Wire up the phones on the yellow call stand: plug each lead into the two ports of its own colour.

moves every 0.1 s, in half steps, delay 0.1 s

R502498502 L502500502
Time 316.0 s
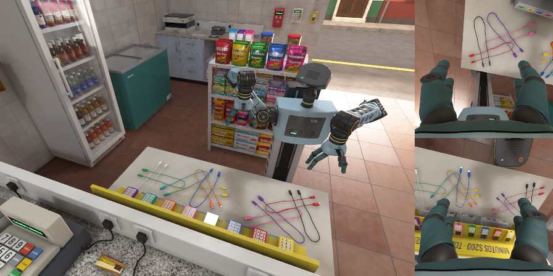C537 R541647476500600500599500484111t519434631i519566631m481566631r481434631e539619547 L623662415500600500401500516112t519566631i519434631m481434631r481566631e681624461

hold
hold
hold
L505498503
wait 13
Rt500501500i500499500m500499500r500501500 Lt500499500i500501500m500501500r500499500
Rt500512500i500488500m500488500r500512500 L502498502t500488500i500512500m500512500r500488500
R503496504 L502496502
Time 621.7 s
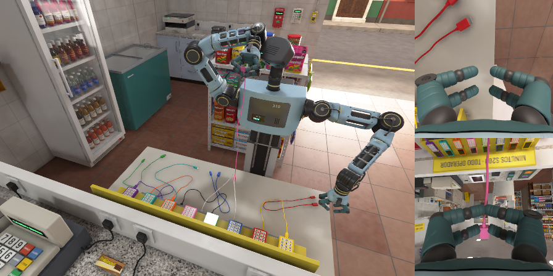C537 R536586470464557426590499456000t519496607i519506608m481513607r481487607e485579526 L648729409500600500591500459016t519516609i519484609m481484609r481516609e698635452

hold
R513482496500488500500
R530464484500476500500
R554440470500458500500
R572422459500444500500e518488464
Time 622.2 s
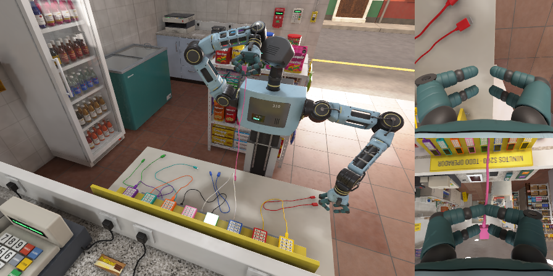C537 R539583468470557424593499462000t519496607i519506608m481513607r481487607e486579524 L648729409500600500591500459016t519516609i519484609m481484609r481516609e698635452

R584408450498434500500e523486457
R586402450498432500500
R575414456498440498500
R559430465498452498500
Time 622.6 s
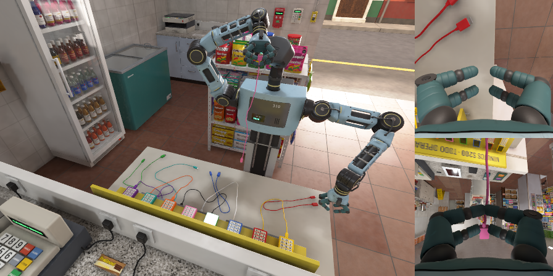C537 R553569460497558419600500496000t519496607i519507608m481513607r481487607e491576516 L648729409500600500591500459016t519516609i519484609m481484609r481516609e698635451

R537454479496468499500
R521474490496480501500
hold
hold
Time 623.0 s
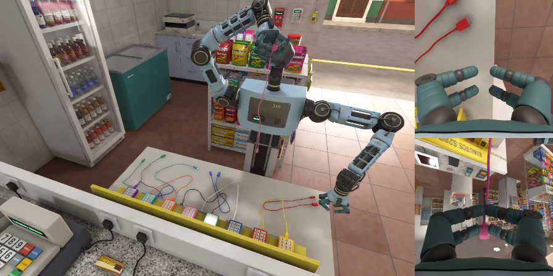C537 R560562456512558419599500514000t519496607i519507608m481513607r481487607e493575512 L648729408500600500591500459016t519516609i519484609m481484609r481516609e698635452

hold
hold
hold
hold
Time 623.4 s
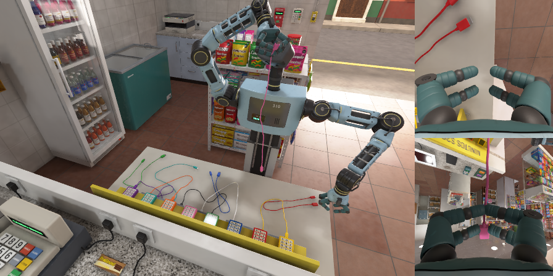C537 R560561456513557419599500515000t519496607i519507608m481513607r481487607e493575512 L648729409500600500591500459016t519516609i519484609m481484609r481516609e698635451

hold
hold
hold
hold
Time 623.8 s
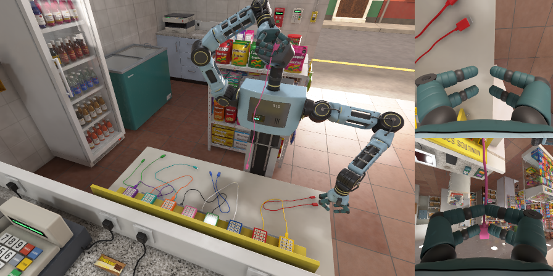C537 R560561456513557419599500515000t519496607i519507608m481513607r481487607e493575512 L648729409500600500591500459016t519516609i519484609m481484609r481516609e698635451

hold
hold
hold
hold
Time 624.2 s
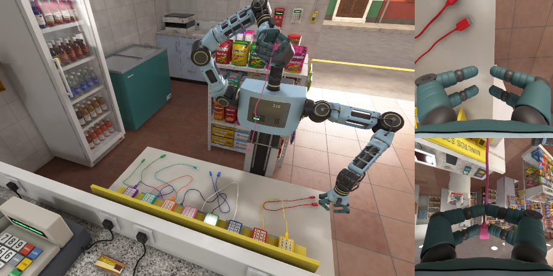C537 R560561456513557419599500515000t519496607i519507608m481513607r481487607e493575512 L648729408500600500591500459016t519516609i519484609m481484609r481516609e698635451

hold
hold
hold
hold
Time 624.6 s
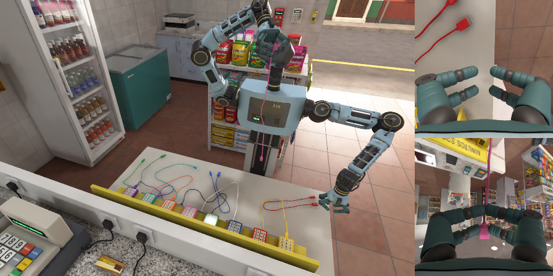C537 R560561456513557419599500515000t519496607i519507608m481513607r481487607e493575512 L648729409500600500591500459016t519516609i519484609m481484609r481516609e698635451

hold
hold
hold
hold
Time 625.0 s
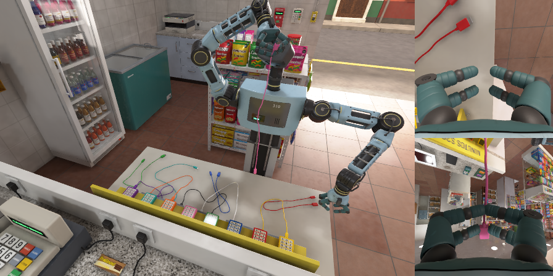C537 R560561456513557419599500515000t519496607i519507608m481513607r481487607e493575512 L648729408500600500591500459016t519516609i519484609m481484609r481516609e698635451

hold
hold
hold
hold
